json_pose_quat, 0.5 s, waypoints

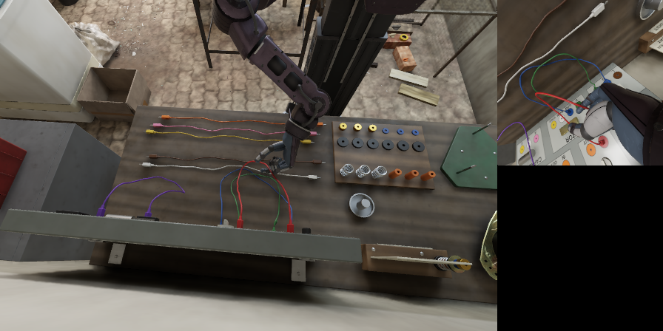R 526 -312 163, 40 -87 -27, 57 47 -67, 11, tips 13 23 104, 13 56 105, 6 37 62, -8 34 55, -18 33 50. Base. Camera 752 -312 739, -36 -6 -93, -9 100 -3
{"arm": {"position": [0.526, -0.312, 0.163], "rotation": [0.347, 0.146, 0.785, -0.492], "gripper": 0.011, "thumb": [0.013, 0.023, 0.104], "index": [0.013, 0.056, 0.105], "middle": [0.006, 0.037, 0.062], "ring": [-0.008, 0.034, 0.055], "little": [-0.018, 0.033, 0.050]}, "base": [0.000, 0.000, 0.000]}

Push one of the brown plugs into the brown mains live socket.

{"arm": {"position": [0.475, -0.364, 0.133], "rotation": [0.327, 0.409, 0.750, -0.403], "gripper": 0.010, "middle": [0.006, 0.036, 0.062], "little": [-0.018, 0.033, 0.049]}}
